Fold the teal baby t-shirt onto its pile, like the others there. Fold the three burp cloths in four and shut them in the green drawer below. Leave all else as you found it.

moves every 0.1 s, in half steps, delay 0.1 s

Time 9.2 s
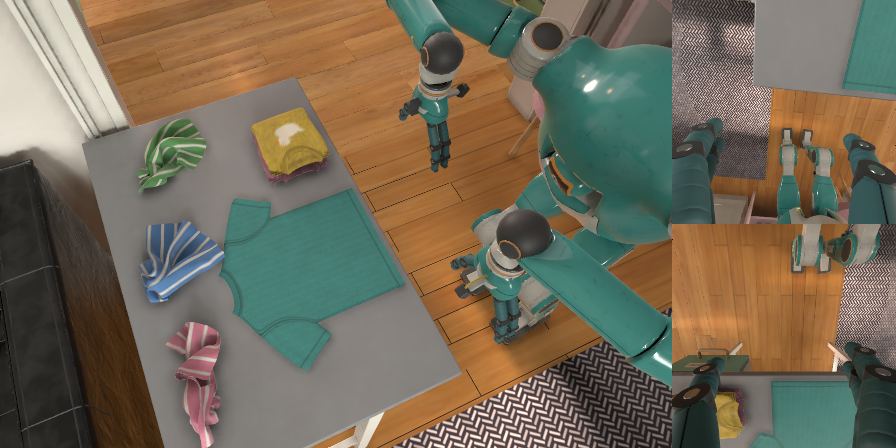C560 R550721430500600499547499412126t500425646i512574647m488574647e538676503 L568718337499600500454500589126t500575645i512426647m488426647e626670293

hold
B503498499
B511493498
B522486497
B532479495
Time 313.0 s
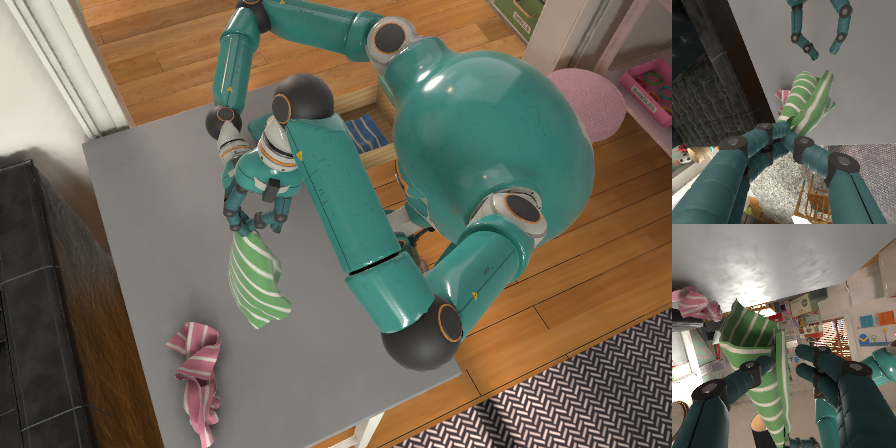C560 R470718372539521410592482536025t500479646i512520647m488521647e458698497 L470670346462591481592539505000t500506644i512498646m488500645e528649302

R498500483 L496500499500480500500
R499502489 L498500499500488500500e504484509
L500500500500494500500
hold
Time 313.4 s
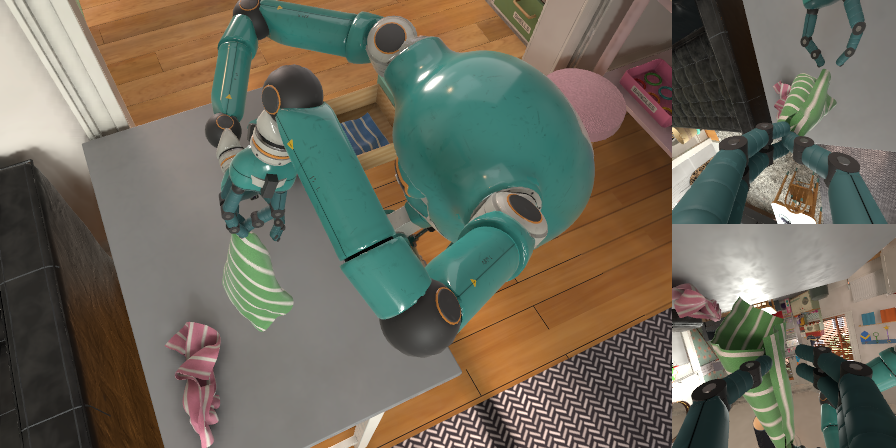C560 R470718369539520410592482535025t500479646i512520647m488521647e458699495 L470670346465591476590539517000t500506644i512498646m488500645e528646304

hold
hold
hold
hold
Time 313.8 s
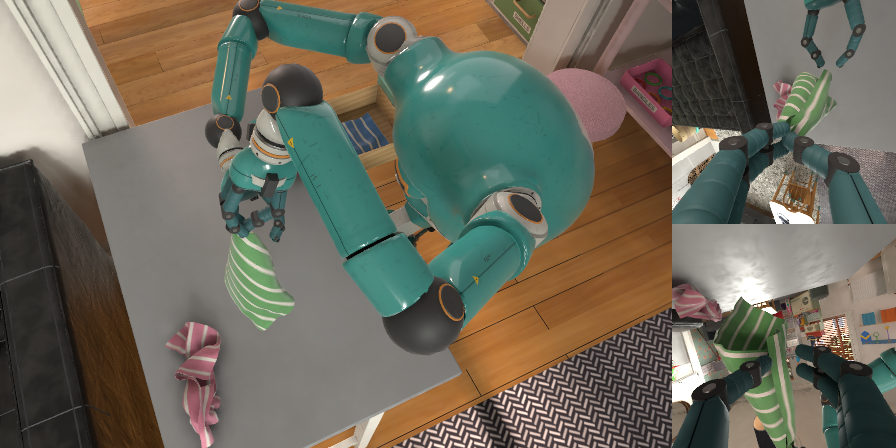C560 R470718369538520410592482535025t500479646i512520647m488521647e458699495 L470670346465591476590539517000t500506644i512498646m488500645e528646304

hold
hold
hold
hold
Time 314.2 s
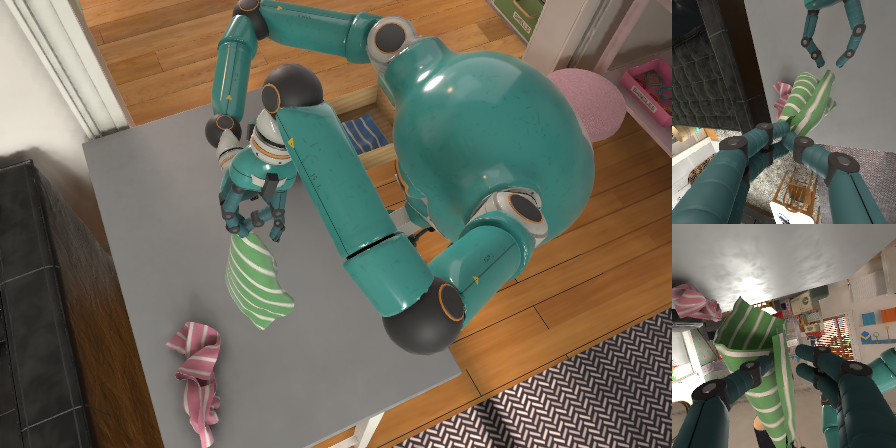C560 R470718369538520410592482535025t500479646i512520647m488521647e458699495 L470670346465591476590539517000t500506644i512498646m488500645e528646304

hold
hold
hold
hold
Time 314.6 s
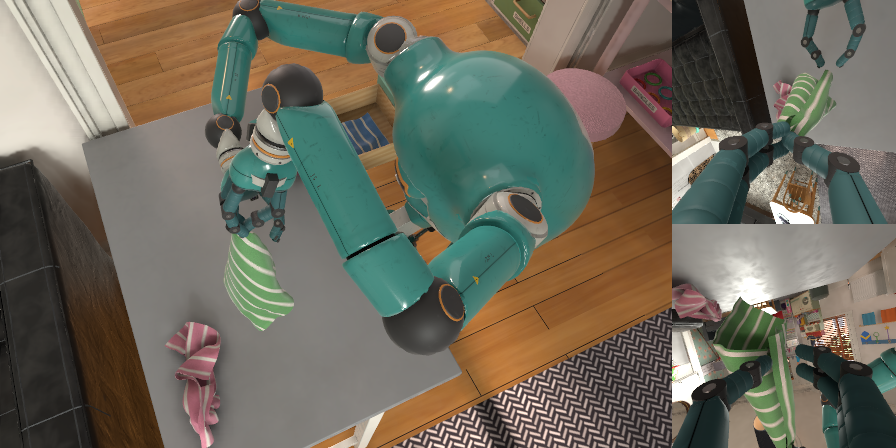C560 R470718369538520410592482535025t500479646i512520647m488521647e458699495 L470670346465591476590539517000t500506644i512498646m488500645e528646304

hold
hold
hold
hold
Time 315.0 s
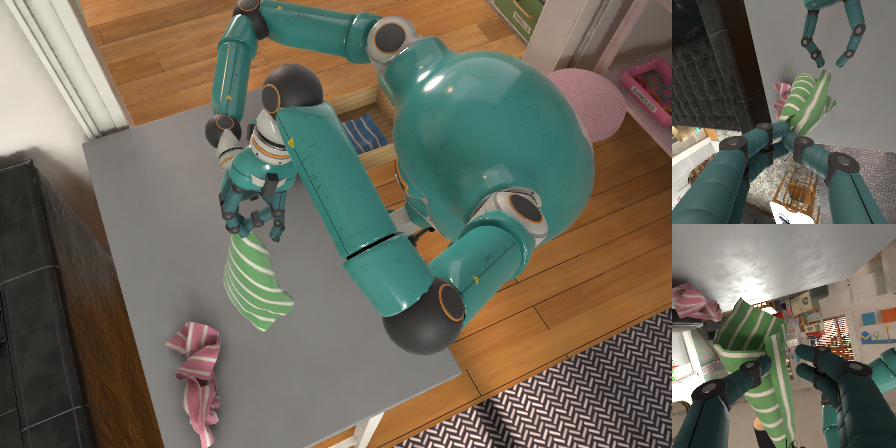C560 R470718369538520410592482535025t500479646i512520647m488521647e458699495 L470670346465591476590539517000t500506644i512498646m488500645e528646304

hold
hold
hold
hold
hold
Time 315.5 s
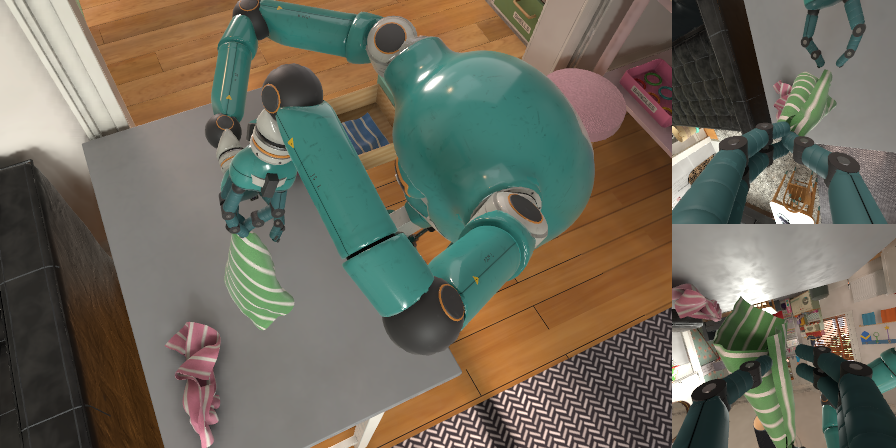C560 R470718369538520410592482535025t500479646i512520647m488521647e458699495 L470670346465591476590539517000t500506644i512498646m488500645e528646304

hold
hold
hold
R499504496
R498508491
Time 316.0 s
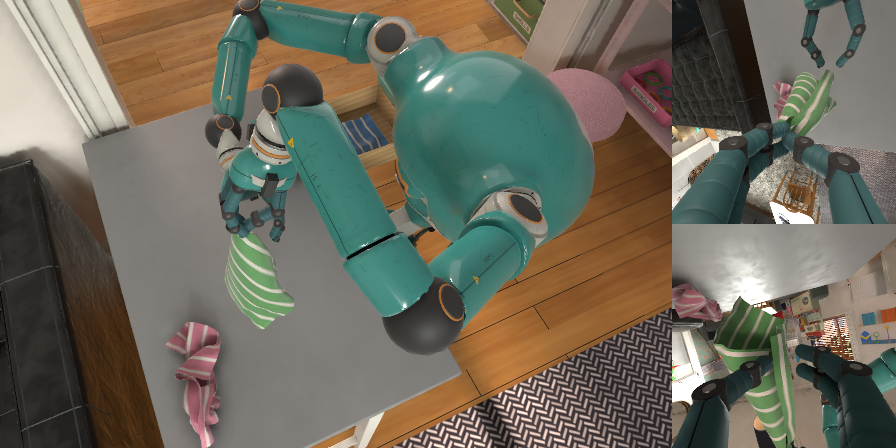C560 R470718369538520410592482535025t500479646i512520647m488521647e458699494 L470670346465591476590539517000t500506644i512498646m488500645e528646304

R497512487
R498514483
R503514480
R508512477
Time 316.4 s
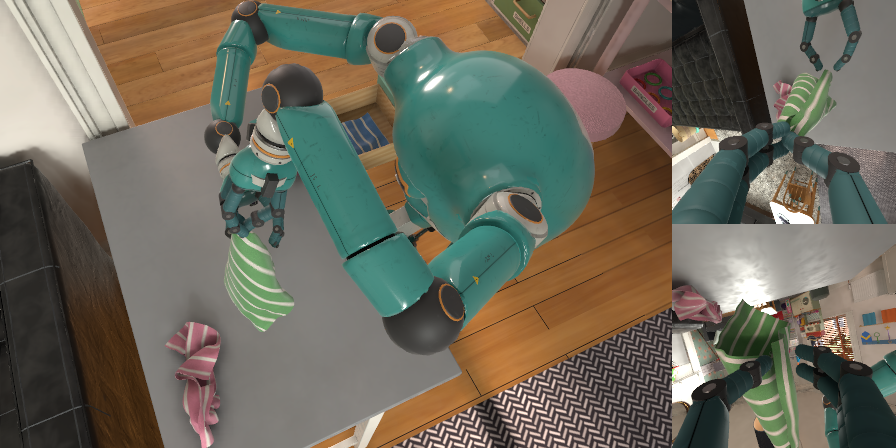C560 R470721366538520410592482535025t500479646i512520647m488521647e457701491 L470670346465591476590539517000t500506644i512498646m488500645e528646304

R510508478
R509504480
R506502485
R505500489
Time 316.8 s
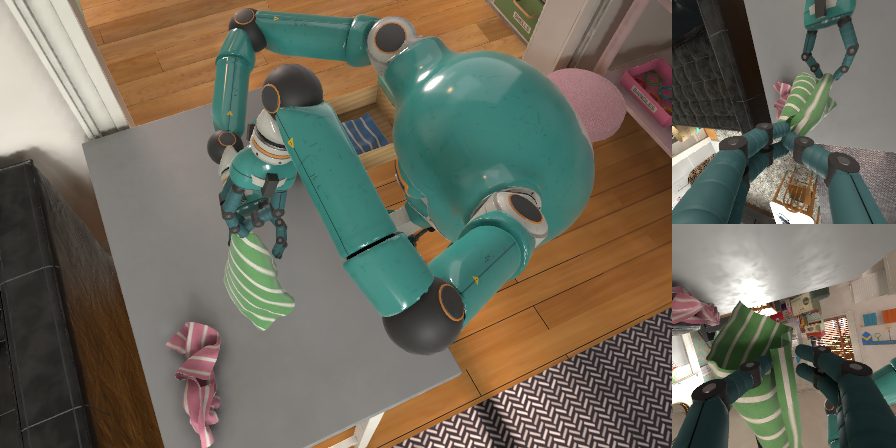C560 R472722361538520410592482535025t500479646i512520647m488521647e456702487 L470670346465591476590539517000t500506644i512498646m488500645e528646304

hold
hold
hold
hold
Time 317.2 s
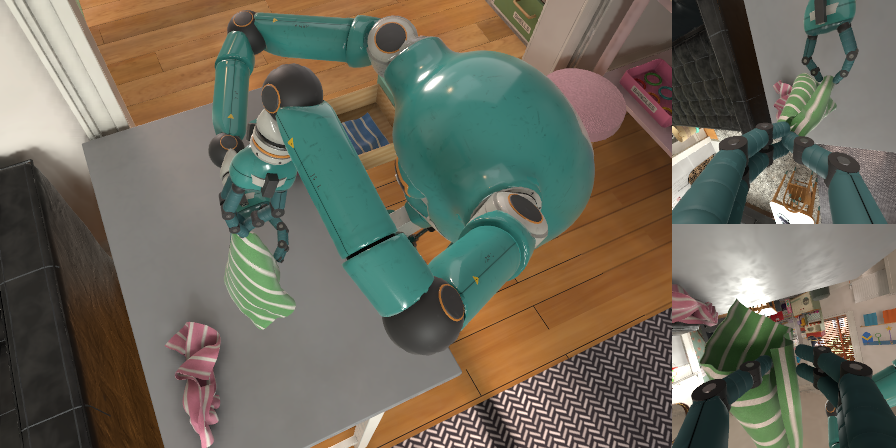C560 R472722360538520410592482535025t500479646i512520647m488521647e455701486 L470670346465591476590539517000t500506644i512498646m488500645e528646304

hold
hold
hold
R502500501t500505500i500494500m500495500
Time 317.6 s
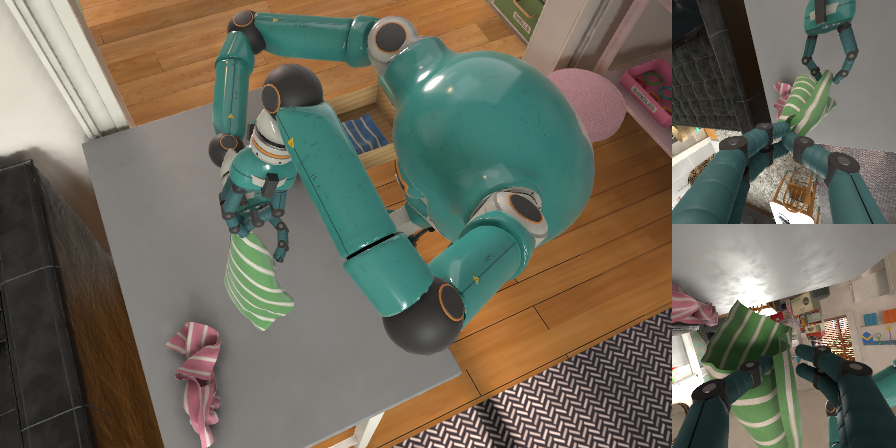C560 R472722360538520410592482535025t500479646i512520647m488521647e455701486 L470670346465591476590539517000t500506644i512498646m488500645e528646304

hold
R502500499t500505500i500494500m500495500
R502500499t500505500i500494500m500495500
R504500501t500505500i500494500m500495500
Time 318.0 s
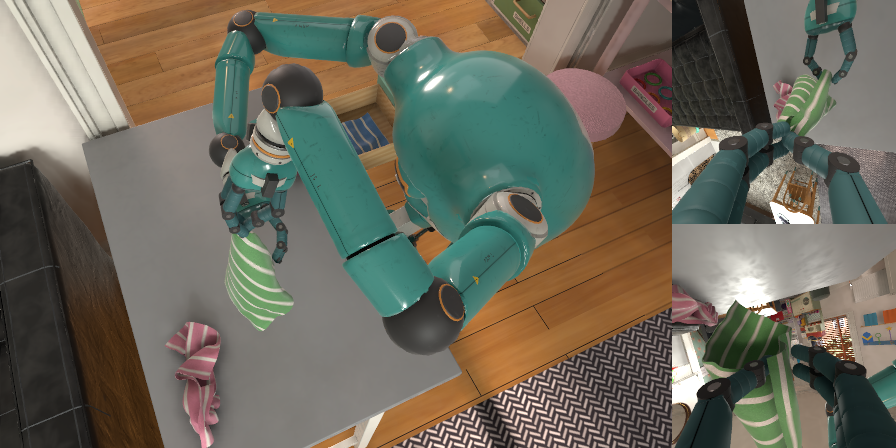C560 R472722360538520410592482535014t500484646i512514647m488516647e455701486 L470670346465591476590539517000t500506644i512498646m488500645e528646304

Rt500505500i500494500m500495500
R502500501t500505500i500494500m500495500
R502500501t500505500i500494500m500495500
Rt500505500i500494500m500495500
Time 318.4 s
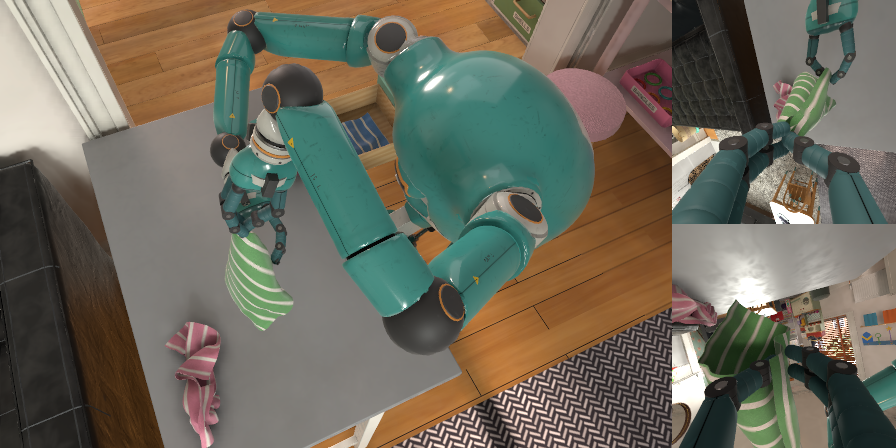C560 R473722360538520410592482535001t500490646i512507647m488510647e455701486 L470670346465591476590539517000t500506644i512498646m488500645e528646304

Rt500505500i500494499m500495500
Rt500506500i500495499m500494500
Rt500506499m500494499
Rt500507497i500493497m500494497
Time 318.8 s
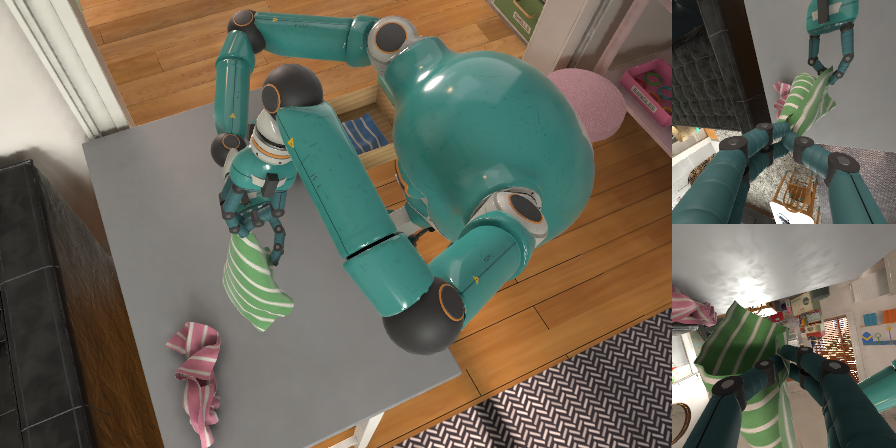C560 R473722360538520410592482535000t500493647i512504648m488507648e455701487 L470670346465591476590539517000t500506644i512498646m488500645e528646304

Rt500517491i500485493m500486493
Rt500525485i500478489m500479489
Rt500527483i500477488m500477488
Ri500479488
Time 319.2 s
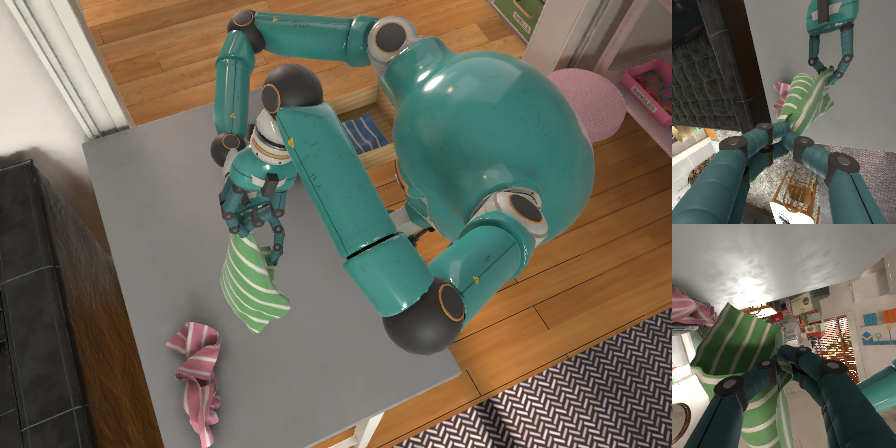C560 R473722360538520410592482535000t500495646i512500647m488506648e455701487 L470670346465591476590539517000t500506644i512498646m488500645e528646304

hold
R499498502502500501500 L501500498498504499500
R497496505503498503500 L501502498499510498500
R495492511507498506500 L501504496501520496500
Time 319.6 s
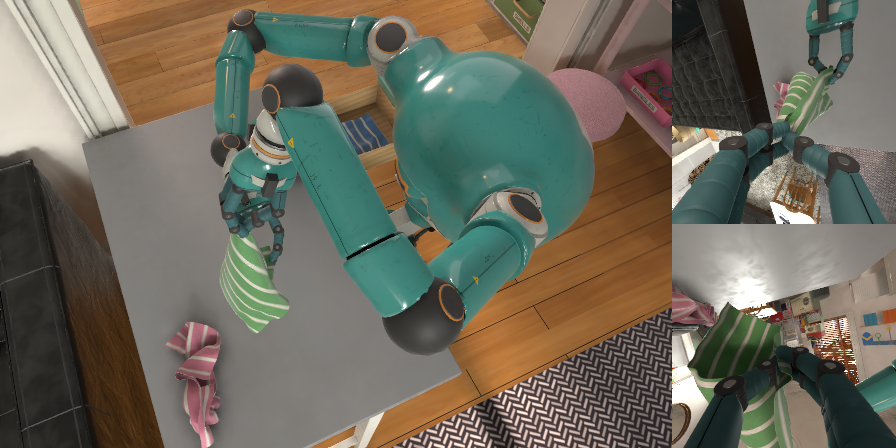C560 R473722360538521410592482535000t500495646i512499646m488506648e455700487 L470670346465591476591539515000t500506644i512498646m488500645e529647304

R492490514510498509500 L502504494502528492500
R490488516513498512500 L504506493500534492500
R489488518513496512500 L503508495500536492500i500518490
R491486518514496510500 L503508495500536492500m500515491
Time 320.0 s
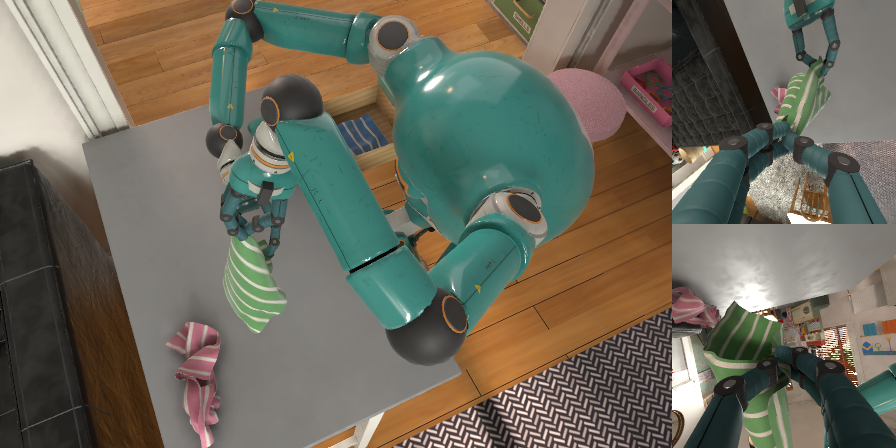C560 R471720364538531413592486536000t500495646i512499646m488506648e455690488 L470671345465593484594534495000t500506644i512499646m488499645e530650300

R489488518514498510500 L502508492501536490500
R490486516513498512500e504446499 L502506492501536490500
R490488516513496512500e506448500 L502508494500536492500e507508489
R490488516513496512500e507454498 L503508495502536492500
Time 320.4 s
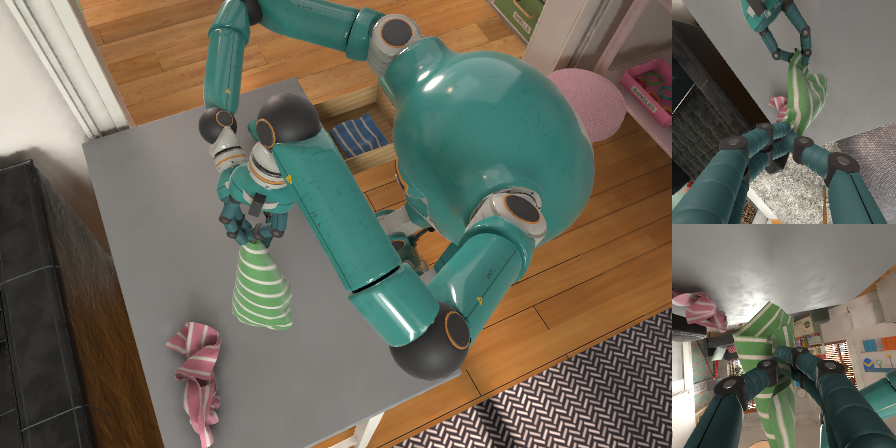C560 R469718367537542417592489537000t500495646i512499646m488506648e456680489 L471673344469595494591528470000t500506644i512499646m488499645e531653298

R490486516513498512500e508460502 L502508494502536492500
R490488514514498510500e507464498 L502510494501536490500
R490488514514496510500 L501508496501536490500
R490486514513496512500 L501510496500536492500
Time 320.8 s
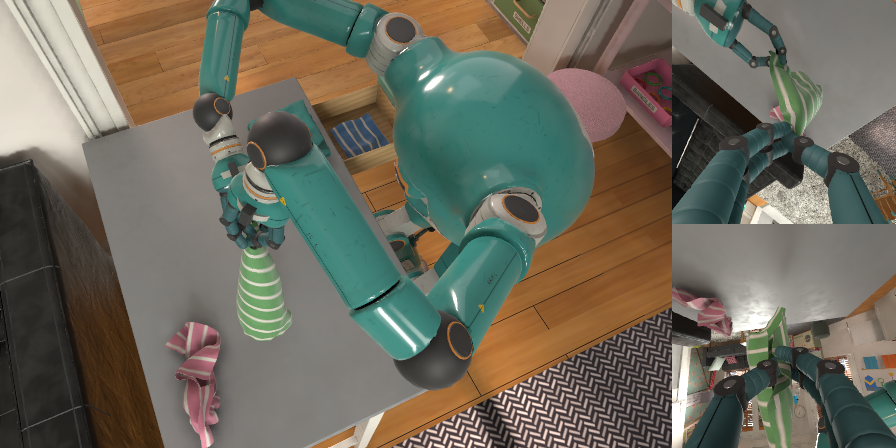C560 R467715371535553423592493538000t500496646i512498646m488506648e458672488 L471675343475597502582523447000t500506644i512499646m488499645e531655296

R492486514513496512500 L501510496500538492500e501504498
R492488514515498512500 L503508497500538492500e504496499
R490488514514498510500 L501508496500536492500
R491486512514496510500 L501510496500536492500
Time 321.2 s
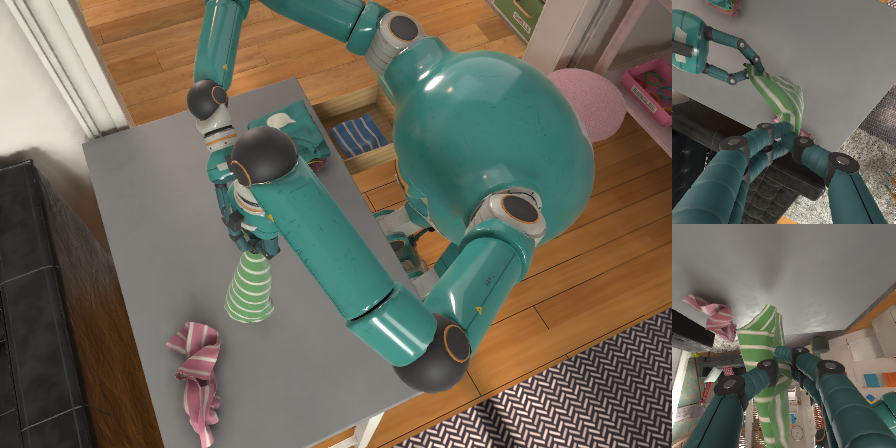C560 R465713374532563429592497539000t500496646i512498646m488506648e460665488 L472677342482598508565518427000t500506644i512499646m488499645e531656296

R491488512513496512500 L501512496501536490500
R493488511514498510500i500483490 L501510496500536492500e495502503
R493488511516500508500 L501510496500536492500e501492504
R493486511516500508500 L503510497500536494500e501492504
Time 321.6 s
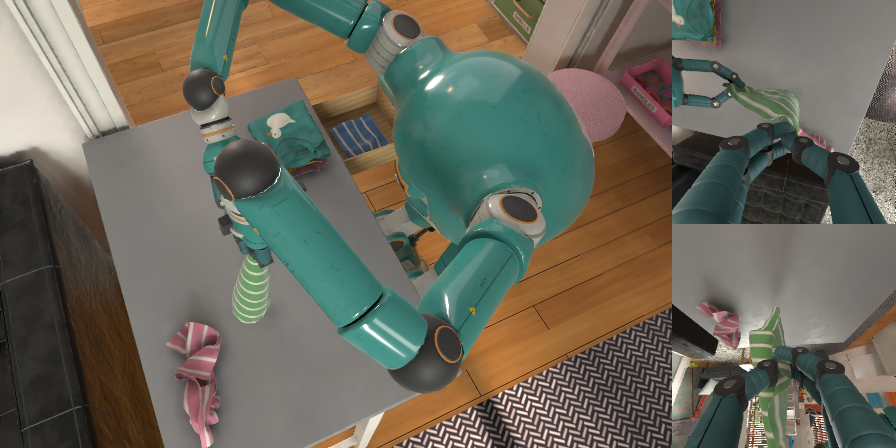C560 R463710377528573438591500541000t500496646i512498645m488506648e461660486 L472679342493599512542514410000t500506644i512499646m488499645e530656296

R493486511516500508500 L502510499499536498500
R493488511517500507500 L501510498496538501500e500502500
R493488511517500507500 L501512496495538503500e504496499
R491488510516500508500 L503512497498536501500e505498497
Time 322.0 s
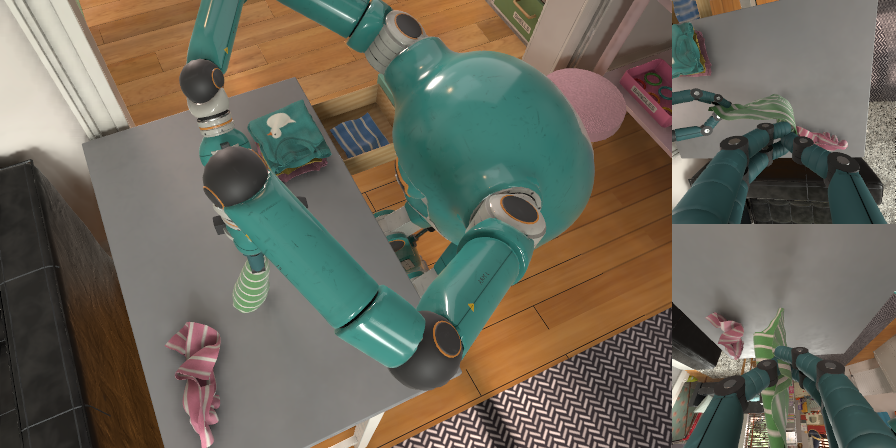C560 R462708379524581446591500541000t500496645i512498645m488506648e463655483 L473681341496599512519512403000t500505643i512499646m488499645e530656297

R491486510516500508500 L504512499498536501500e501502498
R492488508517500507500 L502514499496538501500m500509495
R494488509517500507500 L502514499496538501500
R494488509517500507500 L502512499498538501500
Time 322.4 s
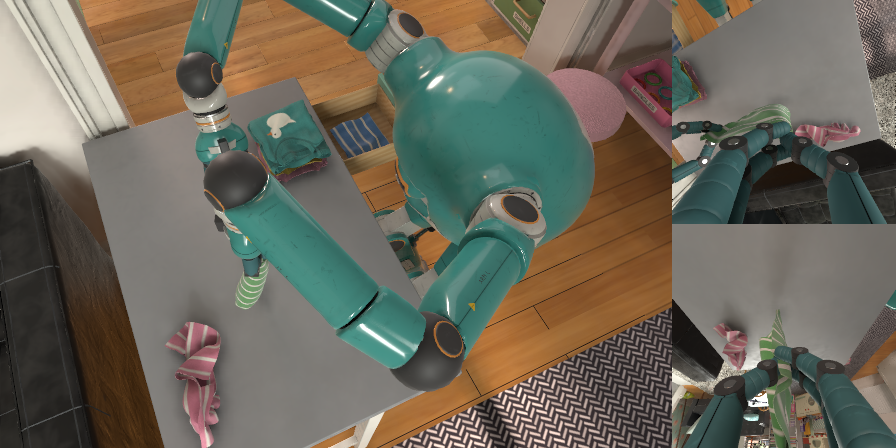C560 R460706382520588456591500541000t500496645i512498645m488506648e464650479 L473684341498599510491510401000t500504643i512498646m488505642e529657296

R494486509516500508500 L502512499498536501500i500519490e502500499
R494488509516500508500e503490482 L502512499496536501500e506492500
R494486509517500507500e499496481 L502512499496536501500e504494499
R494490507517500507500e499496479 L502514499498538501500m500510494
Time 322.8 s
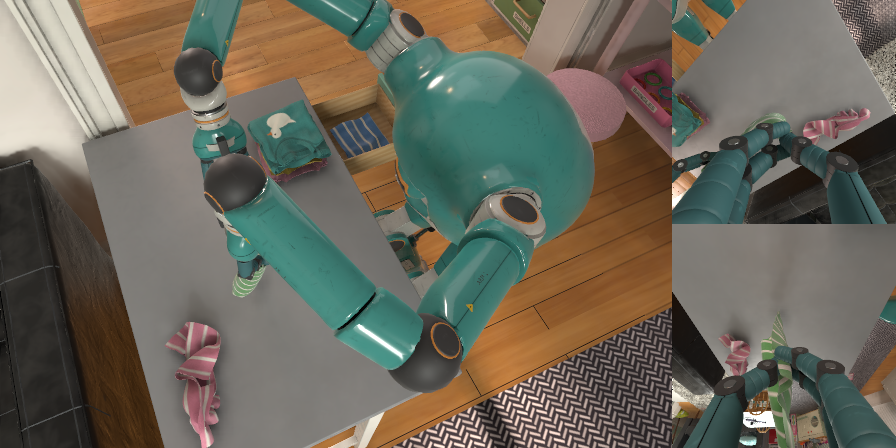C560 R458703384514594469591500541000t500496645i512498645m488506648e465648475 L474687340500600507461507408000t500504643i512498646m488505642e530657296

R492488506514500508500e502494478 L502516499498538501500
R494488507516500508500e502494478 L504514499498536501500
R494486507517500507500e502492476 L504514501496536501500
R494488507517500507500e502494476 L502514499496536501500t500482489
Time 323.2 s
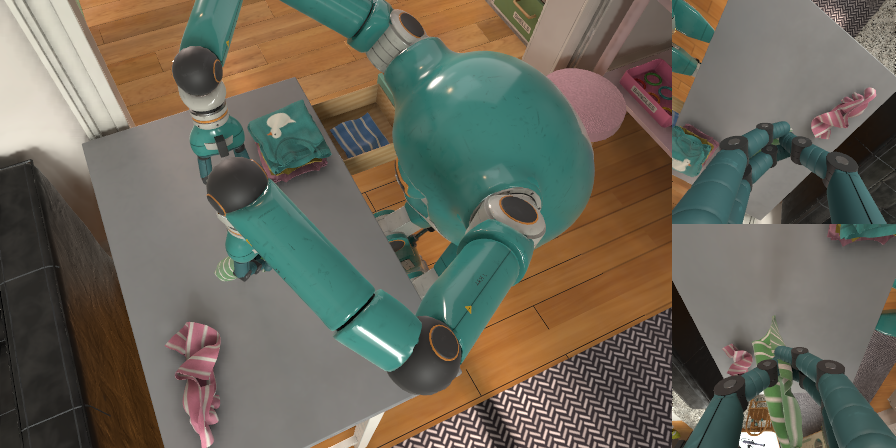C560 R457700386509597479591500541000t500496645i512498645m488506648e465646471 L475690340501600505440505420000t500503643i512498646m488505642e529659296

R492488506516500508500e500496475 L502516499496538501500
R493488504516500508500e500498475 L504516499498538501500
R495488505515502506500e503496474 L504514501498538501500e503498497
R495490505515502506500e504494476 L502514501498534501500e506492500
